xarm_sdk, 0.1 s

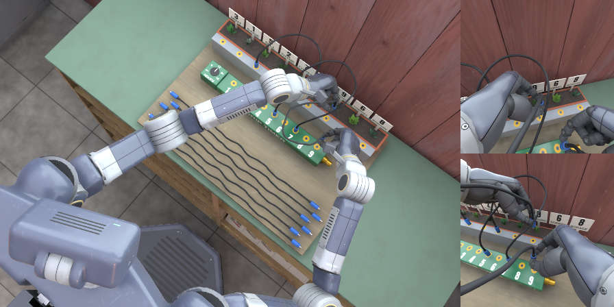R 645 -165 138, -1 58 -81, 100 1 0, 2, tips 15 35 124, 16 58 126, 6 45 64, -10 43 56, -22 42 51. L 724 -126 170, 4 -58 -82, -100 -8 0, 1, tips 15 -36 124, 16 -59 126, 6 -45 63, -10 -43 56, -22 -42 51. Base. Camera 170 -211 1363, 21 17 -96, 64 -77 1
right.set_servo_cartesian([645.4, -165.4, 138.1, -179.8, -35.5, 90.4])
right.set_gripper_position(15)
right.move_thumb(15.3, 34.9, 124.2)
right.move_index(15.9, 58.1, 126.0)
right.move_middle(6.5, 45.0, 63.5)
right.move_ring(-10.4, 42.6, 56.2)
right.move_little(-21.8, 41.6, 51.1)
left.set_servo_cartesian([724.1, -125.7, 170.0, 179.9, -35.3, -85.4])
left.set_gripper_position(8)
left.move_thumb(14.8, -35.8, 124.5)
left.move_index(15.7, -58.6, 125.8)
left.move_middle(6.2, -44.8, 62.6)
left.move_ring(-9.8, -43.5, 55.8)
left.move_little(-21.7, -41.5, 51.0)
base.move(0.0, 0.0, 0.0)

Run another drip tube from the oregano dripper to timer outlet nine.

right.set_servo_cartesian([645.4, -166.5, 108.2, -179.9, -35.4, 90.3])
right.set_gripper_position(0)
right.move_thumb(16.6, 42.9, 122.0)
right.move_index(17.0, 49.7, 123.5)
right.move_middle(6.3, 44.5, 63.2)
right.move_ring(-10.6, 43.0, 56.0)
right.move_little(-21.2, 40.9, 51.2)
left.set_servo_cartesian([724.3, -125.4, 139.4, 180.0, -35.1, -85.5])
left.set_gripper_position(0)
left.move_thumb(16.6, -45.6, 121.6)
left.move_index(17.2, -48.9, 122.7)
left.move_middle(6.2, -44.8, 63.2)
left.move_ring(-9.8, -42.5, 56.7)
left.move_little(-21.3, -41.5, 51.1)
